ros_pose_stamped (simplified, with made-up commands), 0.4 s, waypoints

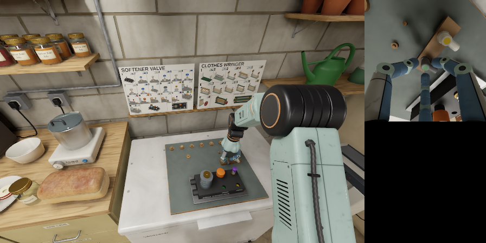R 498 -116 59, -1 1 -100, -100 -8 1, 28, tips 0 -22 146, 19 11 147, -19 11 147. Base. Camera 56 197 704, 77 -12 -63, -15 -99 0
pose: {position: {x: 0.4982, y: -0.1162, z: 0.0592}, orientation: {x: 0.734, y: -0.679, z: -0.004, w: 0.000}}
gripper: {position: 0.0279}
thumb: {thumb_x: 0.0000, thumb_y: -0.0219, thumb_z: 0.1463}
index: {index_x: 0.0192, index_y: 0.0110, index_z: 0.1467}
middle: {middle_x: -0.0188, middle_y: 0.0110, middle_z: 0.1466}
base: {forward: 0.0000, left: 0.0000, turn_left: 0.000}

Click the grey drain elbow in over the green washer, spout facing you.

pose: {position: {x: 0.4976, y: -0.1161, z: 0.0519}, orientation: {x: 0.735, y: -0.679, z: -0.003, w: 0.000}}
gripper: {position: 0.0274}
thumb: {thumb_x: 0.0000, thumb_y: -0.0220, thumb_z: 0.1462}
index: {index_x: 0.0192, index_y: 0.0108, index_z: 0.1468}
middle: {middle_x: -0.0187, middle_y: 0.0110, middle_z: 0.1466}
base: {forward: -0.0001, left: 0.0000, turn_left: 0.000}
